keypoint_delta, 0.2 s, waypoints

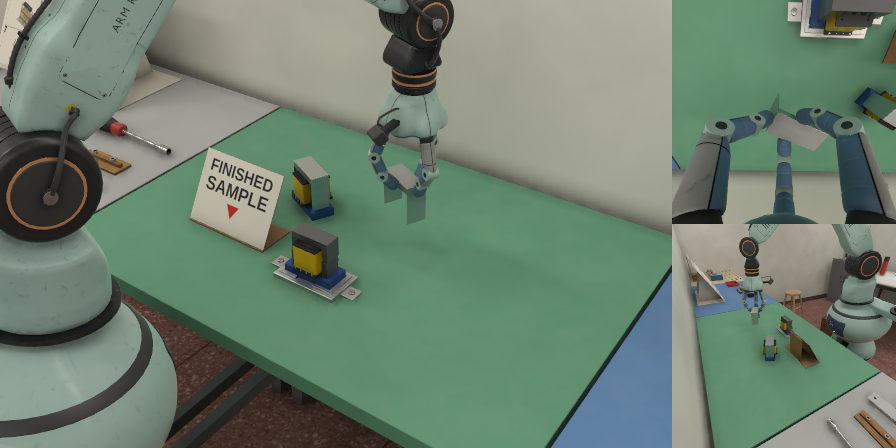R 93 626 1027, 0 100 1, -41 -1 91, 31, tips 0 -22 146, 22 12 146, -21 12 146. Base. Camera 757, -1 56 83, 100 2 0

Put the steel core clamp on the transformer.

R468490483497500517499500484t500508497i488494495m513494494
